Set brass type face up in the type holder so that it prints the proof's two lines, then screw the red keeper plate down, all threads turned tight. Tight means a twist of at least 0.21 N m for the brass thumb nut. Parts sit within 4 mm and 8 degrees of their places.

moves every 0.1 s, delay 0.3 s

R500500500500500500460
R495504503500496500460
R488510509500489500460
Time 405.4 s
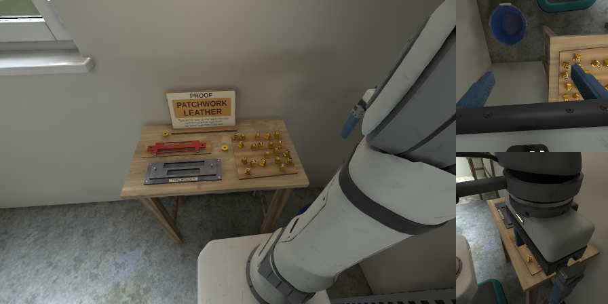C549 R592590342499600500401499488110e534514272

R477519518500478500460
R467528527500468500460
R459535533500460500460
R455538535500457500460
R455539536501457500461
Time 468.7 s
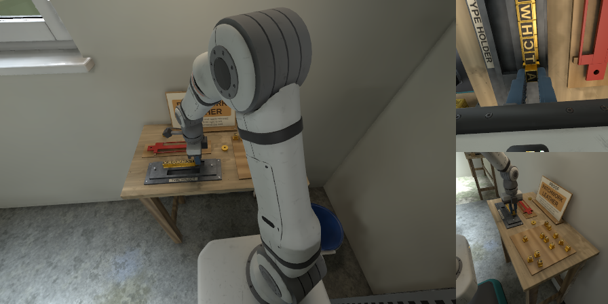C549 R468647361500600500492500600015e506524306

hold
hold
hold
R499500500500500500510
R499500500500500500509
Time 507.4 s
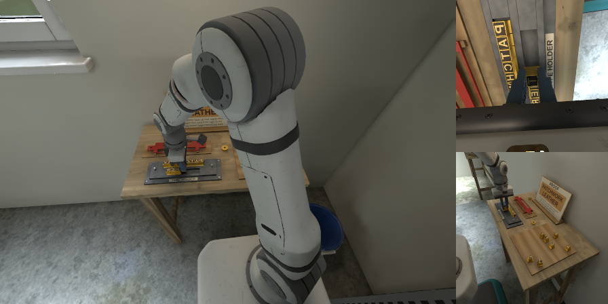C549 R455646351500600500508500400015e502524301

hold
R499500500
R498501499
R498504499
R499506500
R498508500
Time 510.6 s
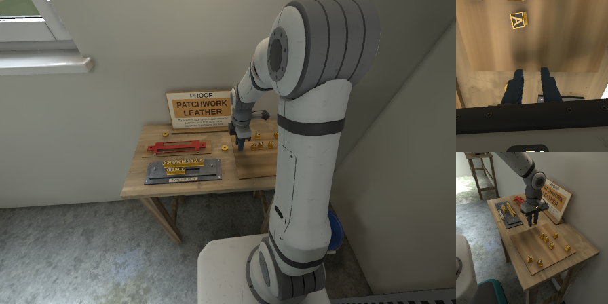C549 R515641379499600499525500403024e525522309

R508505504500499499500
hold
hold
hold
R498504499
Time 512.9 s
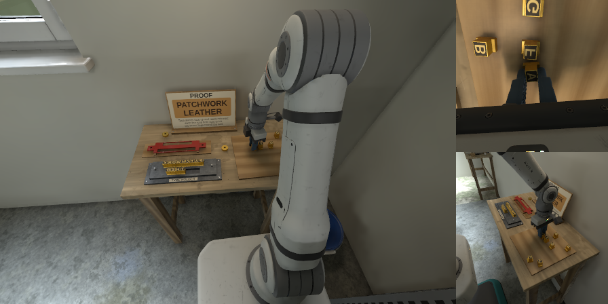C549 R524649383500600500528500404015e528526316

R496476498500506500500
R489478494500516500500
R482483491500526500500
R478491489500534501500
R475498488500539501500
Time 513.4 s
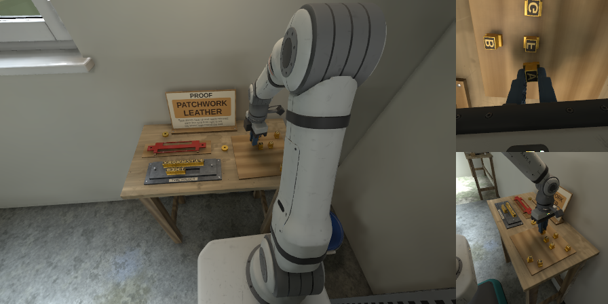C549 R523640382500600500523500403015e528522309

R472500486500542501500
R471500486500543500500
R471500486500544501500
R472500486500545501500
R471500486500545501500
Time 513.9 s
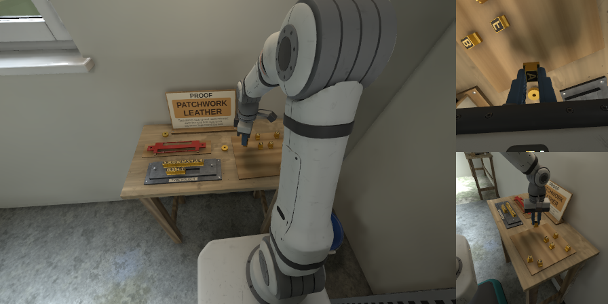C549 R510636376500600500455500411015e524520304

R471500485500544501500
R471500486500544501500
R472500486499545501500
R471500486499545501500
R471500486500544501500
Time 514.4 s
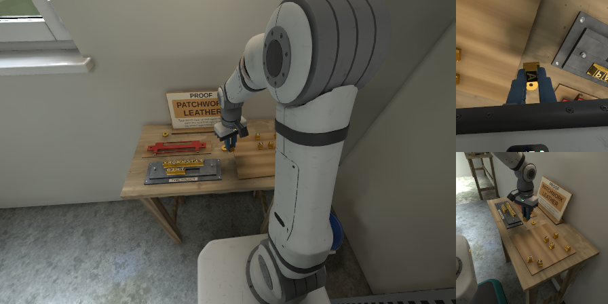C549 R497637369500600501408500460015e520520300

R471499486500544500500
R471499485500544501500
R471500486500545501500
R472500486500545501500
R472500486499545501500
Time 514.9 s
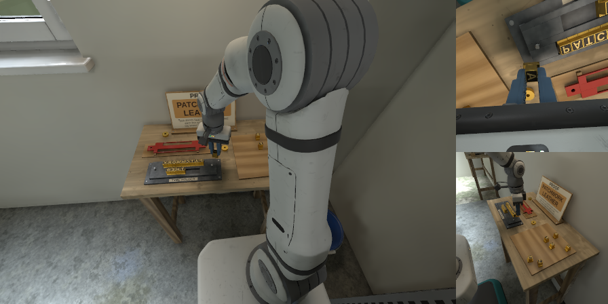C549 R481637362500600500409500541015e515519298

R472500486500543501500
R473500487500541500500
R476504488500536500500
R479511490500531501500
R483518493500522501500
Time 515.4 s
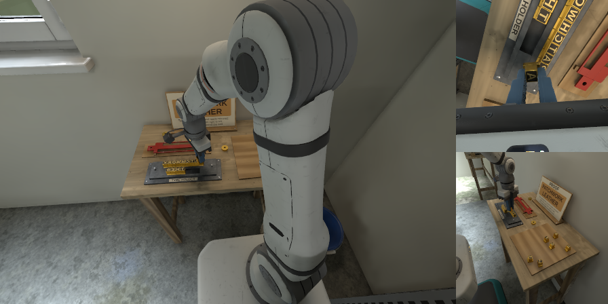C549 R469637355500600500455500589015e510520296

R489521496
R495518499
R499510500
R500502500500500500500
R500499500
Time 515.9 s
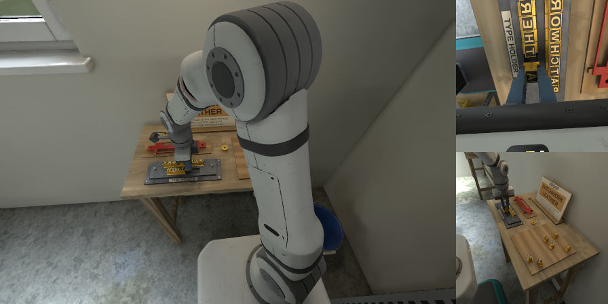C549 R460645352500600500492500600015e504523300

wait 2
R499501500
R498502500
R498504500
R499506500
R499508500
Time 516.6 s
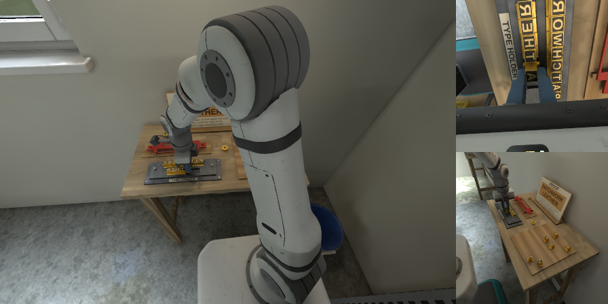C549 R460646352500600500492500600015e503523301

R498509500
R498506500
hold
hold
R499500500500500500510
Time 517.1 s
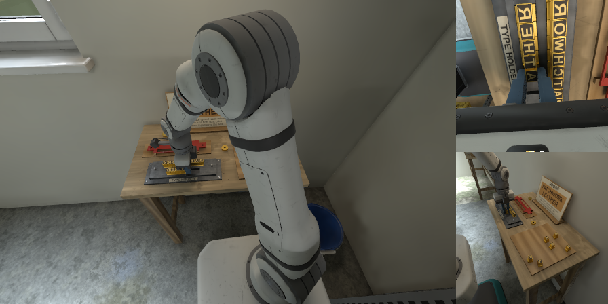C549 R459650352500600500492500600015e501524303

R499500500500500500509
hold
hold
hold
hold
R500494500
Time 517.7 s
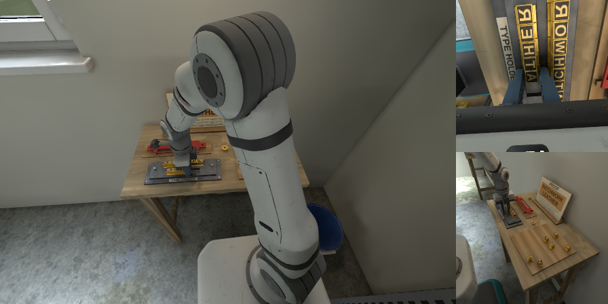C549 R459650352500600500492500600024e501525303

R500484500
R508476500
R523475501500502500500
R541482502500503500500
R555491503500504500500
R564499502500504500500
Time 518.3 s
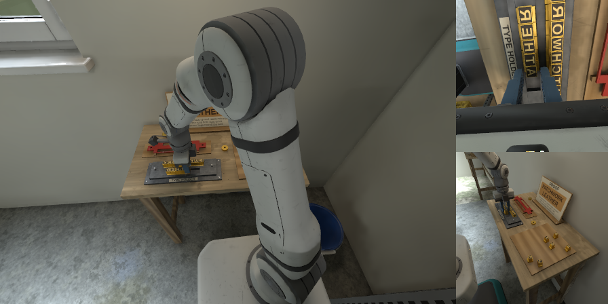C549 R461643352500600500492500600024e507521298

R567501503500504500500
R568502503500505500500
R568502503500505499500
R569502503500505499500
R569501503500504499500
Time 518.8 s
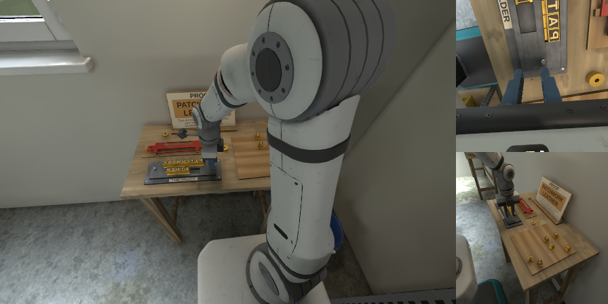C549 R492640353499600500500500600024e520517292

R569501503500504499500
R569501503500504499500
R568501503500505499500
R566502503500505498500
R556504503
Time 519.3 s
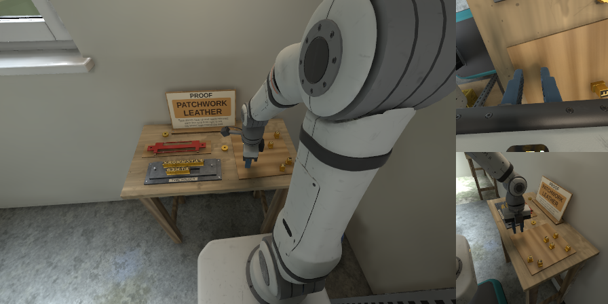C549 R523641355499600500507500600024e530516290

R540507502500502499500
R523507502
R510504501500501499500
hold
R500500500
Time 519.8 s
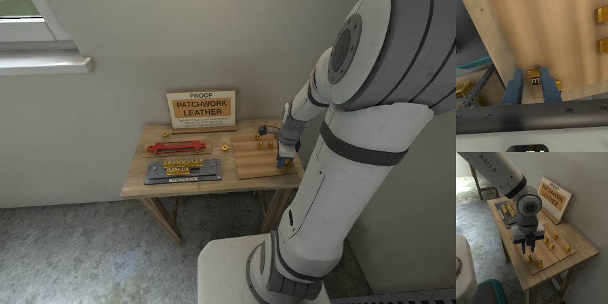C549 R549643356499600500513500599024e537517293

hold
R500501501
R501505500
R502511500
R502514500
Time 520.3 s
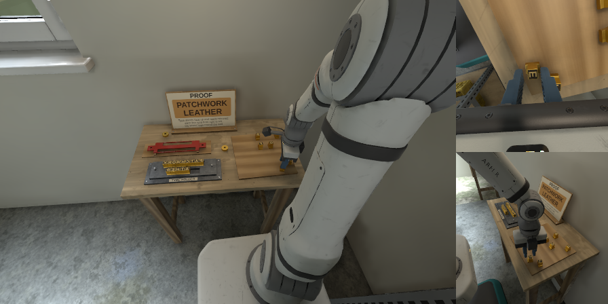C549 R550644356500600500514500599024e537517294

R501514500
R500509500
hold
hold
hold
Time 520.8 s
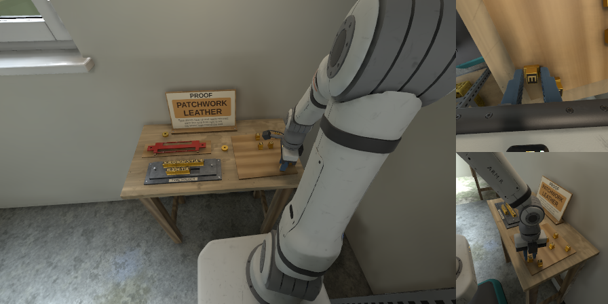C549 R551649356500600500514500599024e538519299

R500500500500500500476
hold
hold
hold
hold
hold
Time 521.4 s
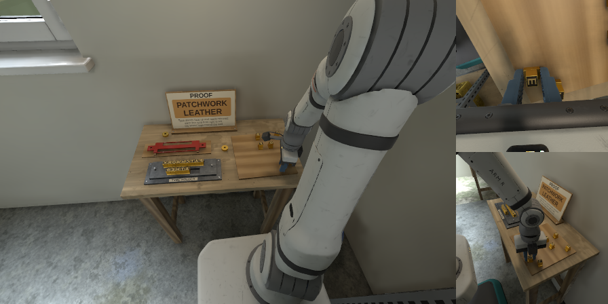C549 R551649356500600500514500599016e538519299

R500495500
R500488500
R500480500
R500476499
R495476499500494500500
R487478499500485500500
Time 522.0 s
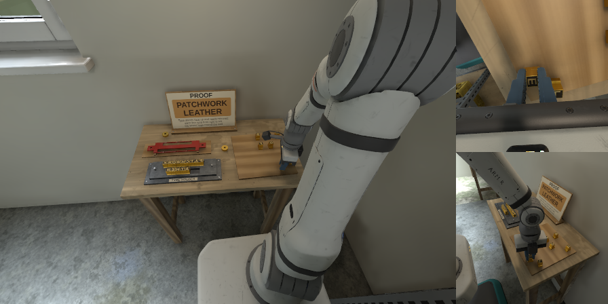C549 R551646356500600500514500599015e537518295

R476484500500474500500
R469491499500465500500
R464498498500460500500
R462500498500457500500
R461500499500457500500
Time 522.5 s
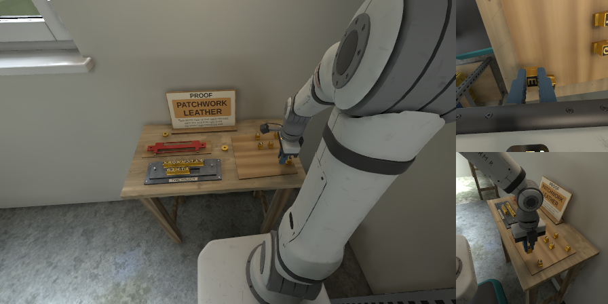C549 R543636356500600500482500598015e534515287

R461500499500456500500
R461500499499456500500
R461500498499456501500
R461500498500456501500
R461500498500456501500
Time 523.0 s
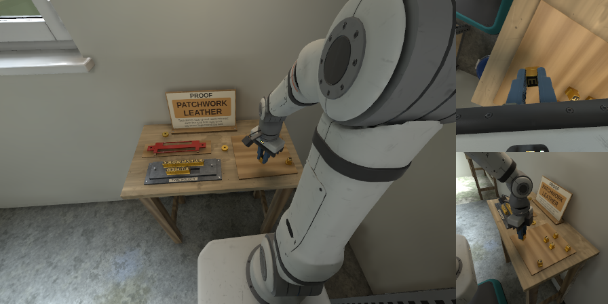C549 R524636355501600500420501559015e530515286

R460500499500456500500
R460500499500456500500
R461500498500456500500
R462500498500456500500
R461500499500457500500
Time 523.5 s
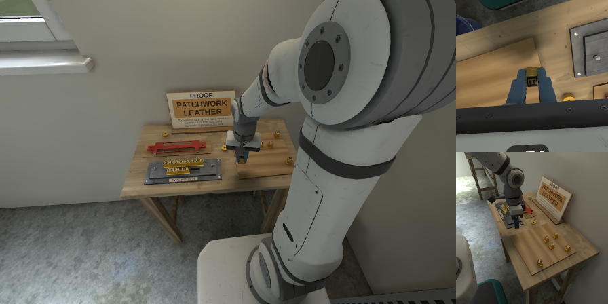C549 R506637354500600500400500495015e525516288

R461500498500457500500
R461500498500456500500
R461500498500456500500
R462500499500457501500
R463500498499458501500
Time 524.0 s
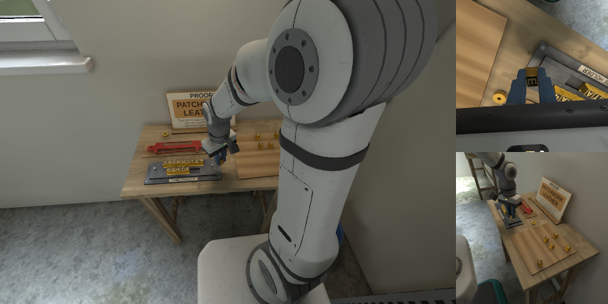C549 R487637353501600500431501428015e518517291

R467504498500463500500
R471511499500470500500
R479518499500479500500
R488522500
R495518499
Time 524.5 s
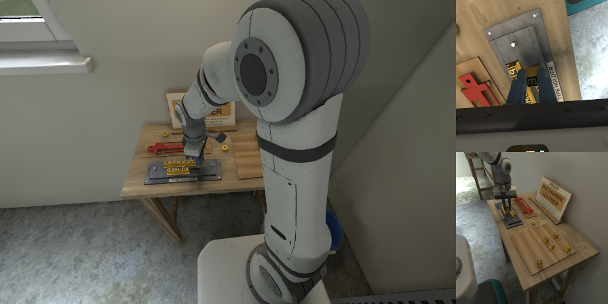C549 R469638352501600500494500400015e510520296

R498509499
hold
R500500500
hold
hold
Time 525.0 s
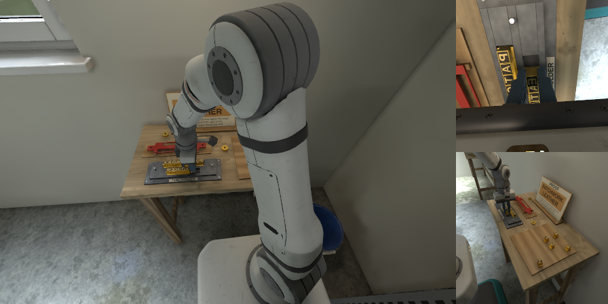C549 R464646352500600500507500400015e506522300

R499500500500499500500
R499501500
R499503500
R499505500
R498508500
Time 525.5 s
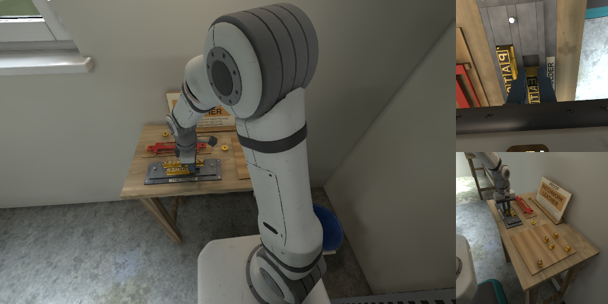C549 R464646352500600500508500400015e505522300

R497509499
R498506500
hold
hold
R499500500500500501510
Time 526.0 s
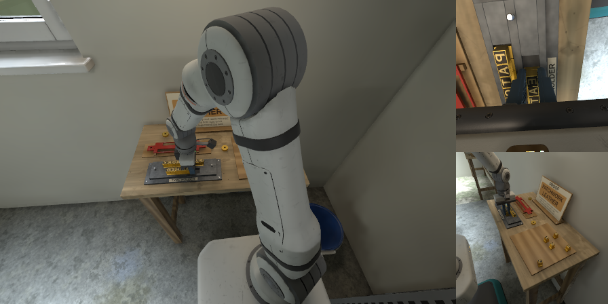C549 R463649352501600500508500400015e503524302

R499500500500500501509
hold
hold
R500498500
R500490500
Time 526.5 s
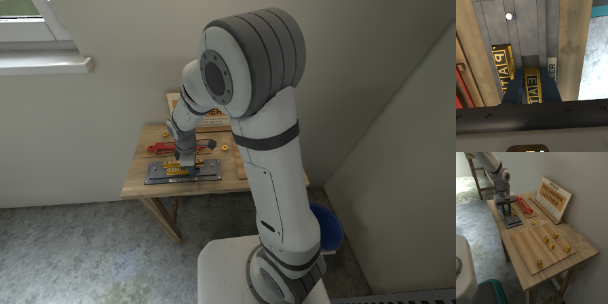C549 R463650352500600500508500400024e504524302

R502481500500501500500
R513475501500507500500
R527476503500514500500
R543485505500523500500
R555495506500529500500
R562501506500533499500
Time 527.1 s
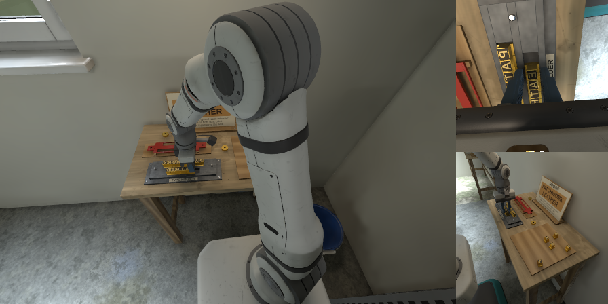C549 R468641352500600500499500400024e510520297

R564501507500534499500
R564501507500534499500
R564501507500534500500
R564502507500534500500
R565502507500534499500
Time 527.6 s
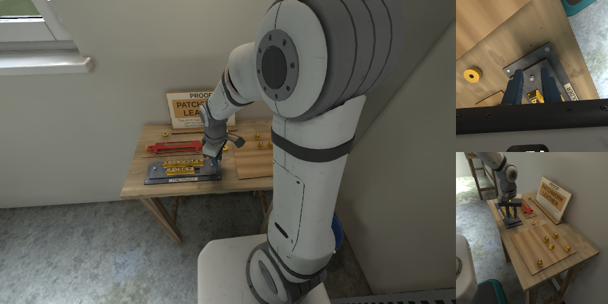C549 R497640356500600500448500415024e522517293

R565501507500534499500
R565501507500534499500
R565501507500535499500
R564502507500534499500
R562501507500533499500
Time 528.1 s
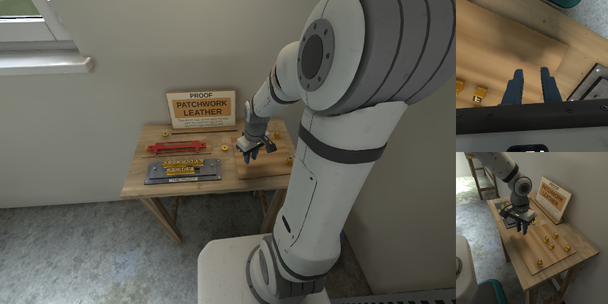C549 R525641359499600500412499453024e531517293

R558502506500530499500
R544505505500523499500
R529508504500515499500
R513506502500508499500
R505503501
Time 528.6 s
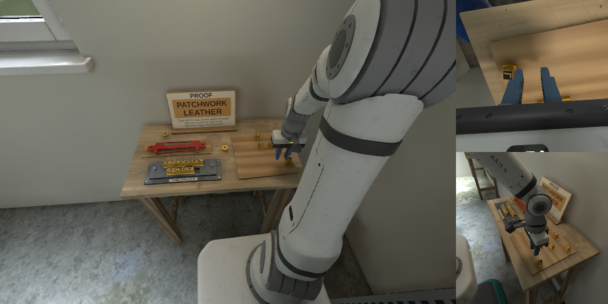C549 R555641362500600500400500506024e539518298

R500500500500500500500
R500500500
hold
hold
R499506501
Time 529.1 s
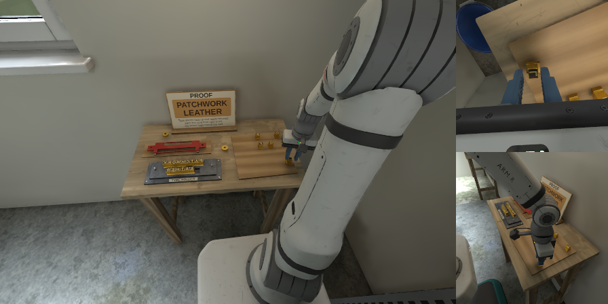C549 R560643363500600500401500516024e541519300

R499512502500501500500
R500515502
R500514501
R500509499
hold
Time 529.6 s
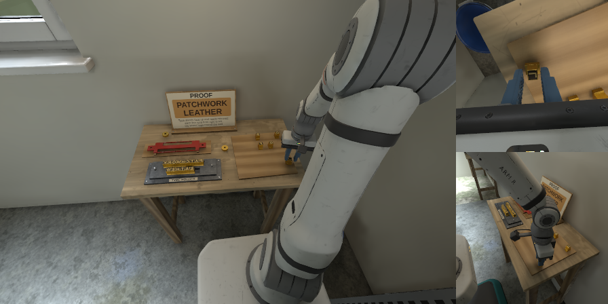C549 R560647363500600500401500517024e542520303

hold
hold
hold
R500500500500500500476
hold
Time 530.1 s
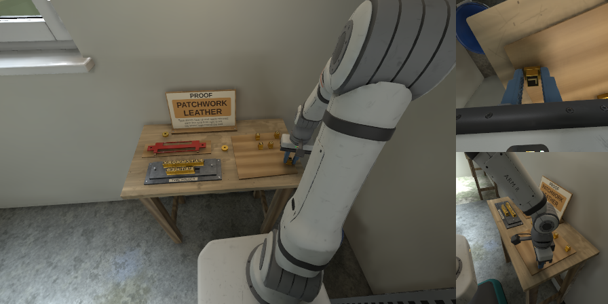C549 R560649363500600500401500517024e542521304

hold
hold
hold
hold
R500495500
R500488500
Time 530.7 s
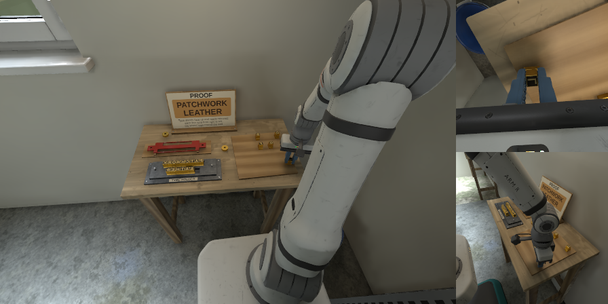C549 R560649363500600500401500517015e542521304

R500480500
R500476500
R492476499500495500500
R479478498500488500500
R462484496500478500500
R448492494500470500500
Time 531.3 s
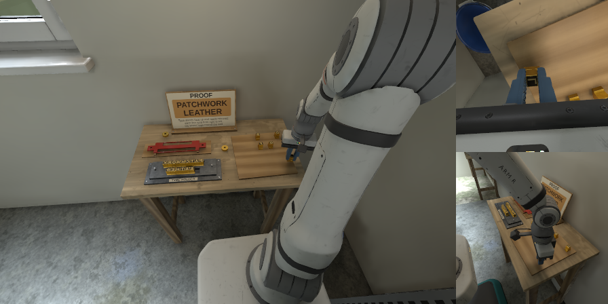C549 R559641363500600500401500515015e540518298

R439498493500465500500
R435500493500463500500
R434500492499462501500
R434500492499462501500
R434500493500462501500
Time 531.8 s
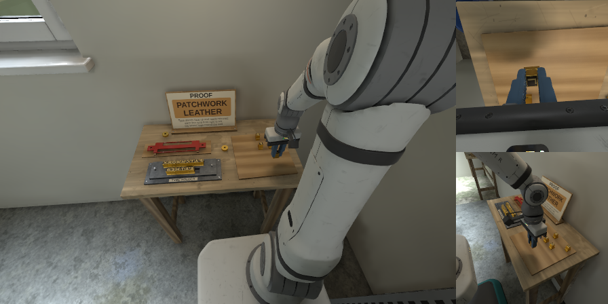C549 R537636361501600500404501472015e532516291

R434501493500462501500
R434501493500462501500
R435501492500462500500
R435500492500462500500
R436500492500463501500
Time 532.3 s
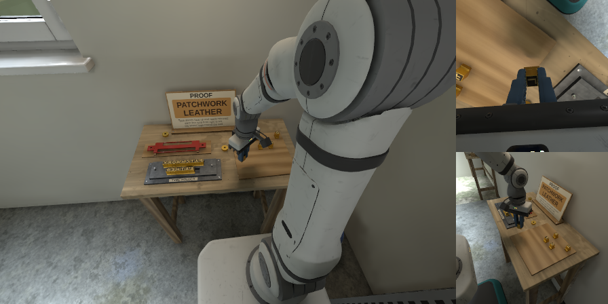C549 R505637357500600500441500419015e524516291

R442504494500467501500
R454512495500475501500
R469519497500484501500
R483522499500492501500
R493518500
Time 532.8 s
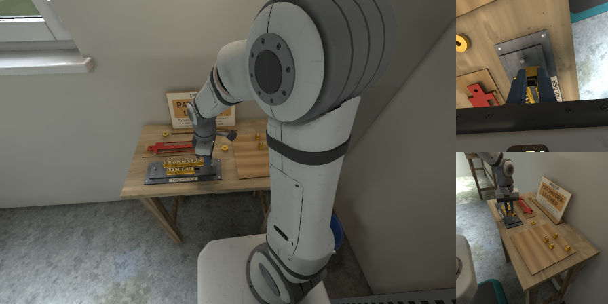C549 R475638353501600500498500400015e513519295

R499510500
hold
hold
hold
R498501500
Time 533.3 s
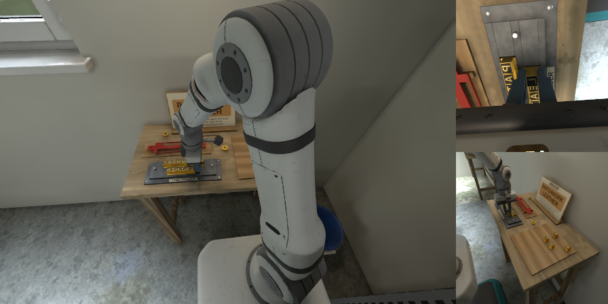C549 R469646352500600500509500400015e508521299

R497502500
R497504500
R498506500
R498508499
R498509499
R499506500
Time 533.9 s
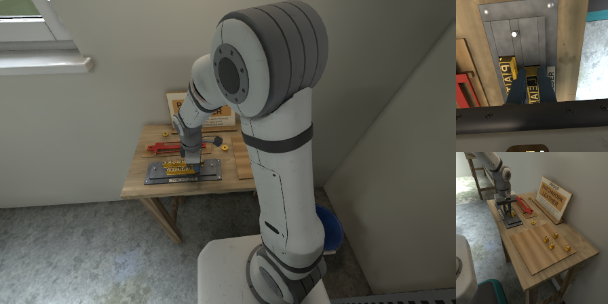C549 R468647352500600500508500400015e507522300

hold
hold
hold
R499500500500500500510
R499500500500500500509
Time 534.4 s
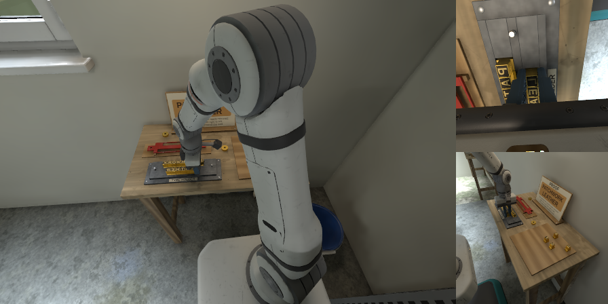C549 R467650352500600500508500400015e506523302

hold
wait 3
R500496500
R500489500
R500482500
R501481499
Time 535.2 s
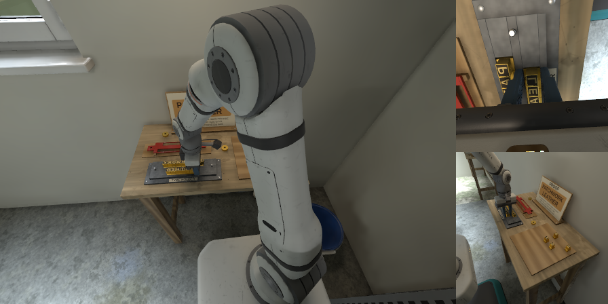C549 R467650352500600500508500400024e506523302

R501485500
R500492500
hold
hold
hold
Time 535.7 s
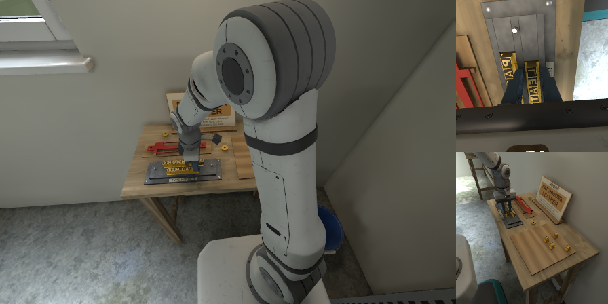C549 R467642352500600500508500400024e509521298

R495500507500500500540
R489500515500500500540
R479500528500501500540
R472500538500501500537
R467500545
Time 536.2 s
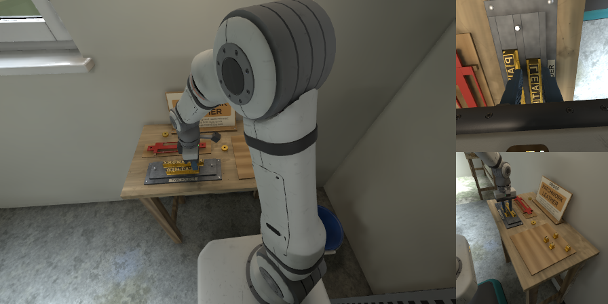C549 R464642356500600500508500400040e507522300

R466500547
R466500545
R469501541
R477506530
R487509518
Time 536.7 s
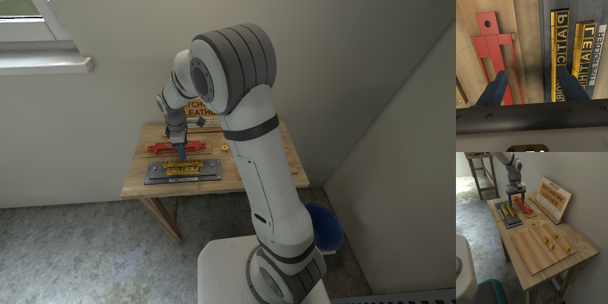C549 R448642378500600500508500400073e496532314

R495508508
hold
R500500500
hold
hold
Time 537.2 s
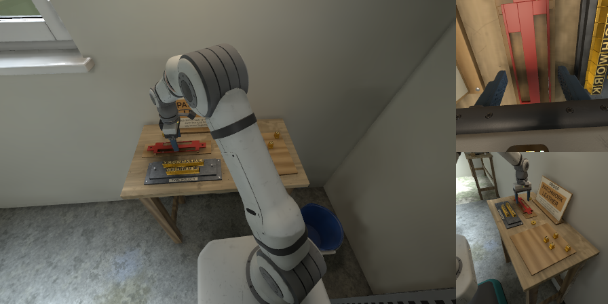C549 R443645385500600500508500400073e491539321

hold
R497506500
R494512500500499500500
R494516500
R497514500
R499509499
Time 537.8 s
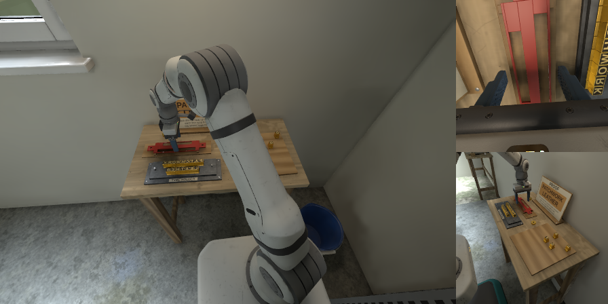C549 R442647385500600500508500400073e490540322

hold
R500500500
hold
hold
hold
R500500500500500500460
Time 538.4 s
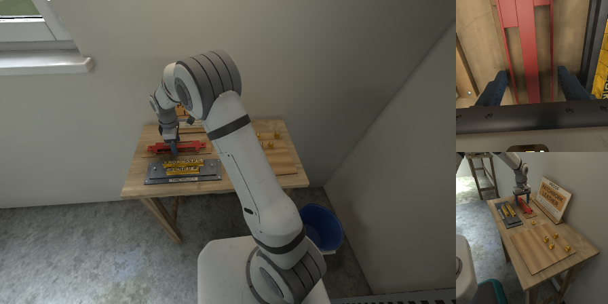C549 R441651385500600500508500400073e489541323

R500500500500500500460
R500500500500500500460
R500500500500500500460
R500500500500500500460
R500500500500500500490
R500498500500500500490
R500490500500500500490
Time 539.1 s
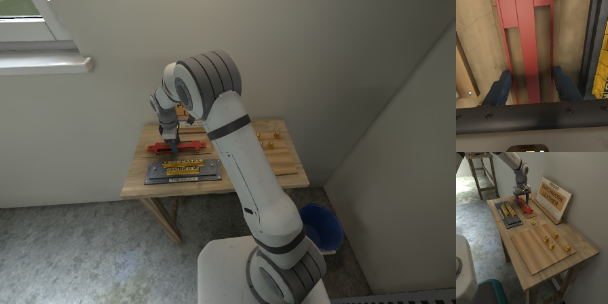C549 R441651385500600500508500400060e489542323

R500480499500502500500
R501473497500509500500
R503474494500518500500
R504483492500525500500
R504492490500529500500
R504498489500532500500
